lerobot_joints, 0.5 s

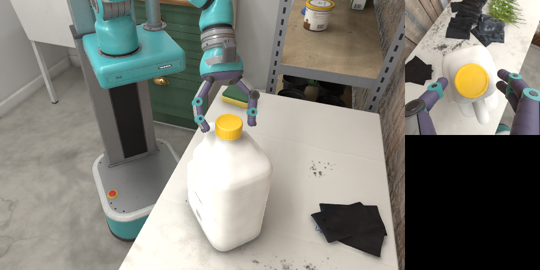R joints -9 54 42 -36 57 108, 716 43 267, 62 -17 -77, -26 -97 0, 68, tips 0 -42 122, 10 40 123, -10 40 123. Torso joints 575. Camera 1078 -180 606, -68 33 -66, 43 90 0
{"j1.pos": -9.0, "j2.pos": 53.7, "j3.pos": 42.3, "j4.pos": -35.8, "j5.pos": 56.7, "j6.pos": 107.8, "grip.pos": 64, "thumb_x.pos": 0.0, "thumb_y.pos": -42.0, "thumb_z.pos": 122.1, "index_x.pos": 9.7, "index_y.pos": 40.4, "index_z.pos": 122.7, "middle_x.pos": -9.7, "middle_y.pos": 40.5, "middle_z.pos": 123.2, "t1.pos": 574.5}

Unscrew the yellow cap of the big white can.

{"j1.pos": -9.0, "j2.pos": 53.6, "j3.pos": 42.5, "j4.pos": -35.7, "j5.pos": 56.3, "j6.pos": 108.1, "grip.pos": 55, "thumb_x.pos": 0.0, "thumb_y.pos": -37.0, "thumb_z.pos": 122.1, "index_x.pos": 9.7, "index_y.pos": 34.4, "index_z.pos": 122.7, "middle_x.pos": -9.7, "middle_y.pos": 35.5, "middle_z.pos": 123.2, "t1.pos": 574.5}
